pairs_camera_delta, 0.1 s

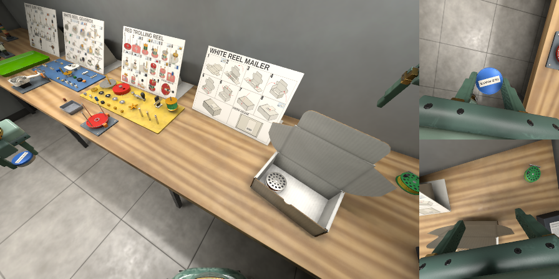R 448 -67 367, 14 45 88, 85 40 -34, 98. L -559 55 497, -21 52 83, 52 -66 55, 47. Base. Head 0 50. Camera 565, 0 -64 -77

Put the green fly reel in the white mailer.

R: position x=+67 y=+12 z=+0 rotation rx=+0.0 ry=+4.9 rz=+5.0 | L: position x=+0 y=+0 z=+0 grip=-10 | base forward=+0 left=+0 turn_left=+0.0 | head pan=+0.2 tilt=+0.0
